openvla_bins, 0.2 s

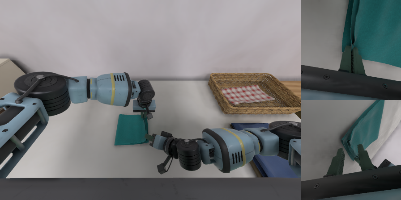R 0 180 510, -60 3 80, -74 -39 -54, 30. L -40 92 612, -8 64 76, -99 0 -11, 3. Base. Head 0 50. Camera 544, 0 -64 -77

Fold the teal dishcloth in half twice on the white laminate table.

128 128 128 128 128 128 70 127 128 128 128 126 130 0 128 128 128 128 128
